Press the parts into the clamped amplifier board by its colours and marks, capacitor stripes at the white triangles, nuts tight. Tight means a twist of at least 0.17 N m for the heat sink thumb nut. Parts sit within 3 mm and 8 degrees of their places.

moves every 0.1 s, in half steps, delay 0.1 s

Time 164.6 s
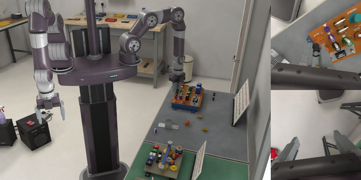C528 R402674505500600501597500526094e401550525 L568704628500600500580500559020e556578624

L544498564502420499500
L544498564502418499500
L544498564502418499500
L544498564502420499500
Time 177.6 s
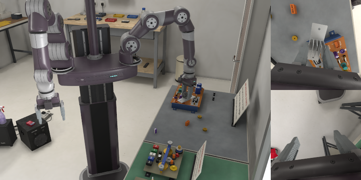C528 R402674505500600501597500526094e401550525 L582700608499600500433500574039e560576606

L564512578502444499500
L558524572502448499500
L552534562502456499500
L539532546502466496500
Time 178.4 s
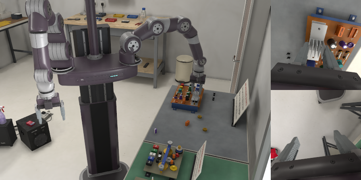C528 R402674505500600501597500526094e401550525 L599709628500600500406500533039e565591618

hold
hold
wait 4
L497500499
L499504498
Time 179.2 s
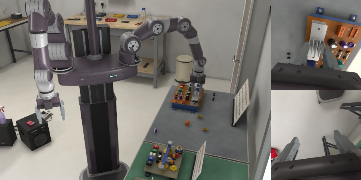C528 R402674505500600501597500526094e401550525 L599709628500600500406500533039e565591618

L499508498
L497510499
L498508501
L498508501
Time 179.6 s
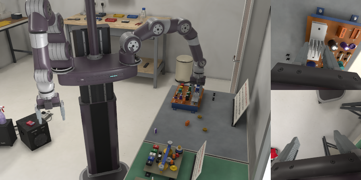C528 R402674505500600501597500526094e401550525 L599712627500600500406500533039e565593618

L497508499
L497508499
L498508501
L498508501
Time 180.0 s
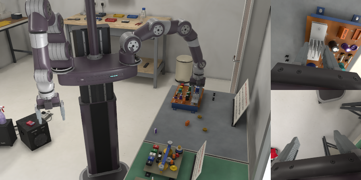C528 R402674505500600501597500526094e401550525 L599714627500600500406500533039e566596618

L497508499
L497504499
L497502499
hold
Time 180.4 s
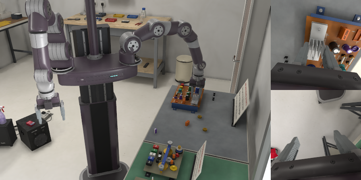C528 R402674505500600501597500526094e401550525 L599716627500600500406500534039e566597618

hold
L498502501500500500510
L498502501500500500508
hold
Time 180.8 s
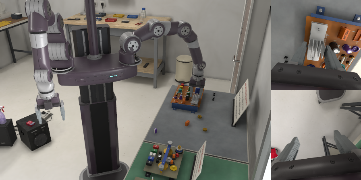C528 R402674505500600501597500526094e401550525 L599716627500600500406500533049e566597618

L499492498
L497484499
L497470499
L497456499
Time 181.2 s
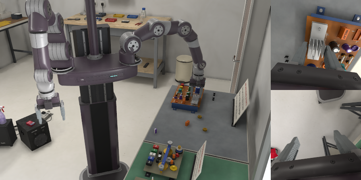C528 R402674505500600501597500526094e401550525 L599713627500600500406500533047e565594618

L495452492
L491458482500502500500
L484470468500508500500
L477482450500510500500
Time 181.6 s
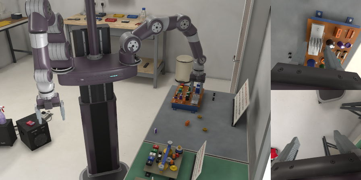C528 R402674505500600501597500526094e401550525 L598704623500600500407500536047e564586615

L473492432500512500500
L468496421500516500500
L465502416498516501500
L464506414498516501500
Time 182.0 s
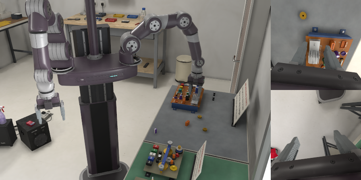C528 R402674505500600501597500526094e401550525 L591704607501600501411500546047e563581604

L462514412498516501500
L462522412498518501500
L464532414500516500500
L464542414499516498500
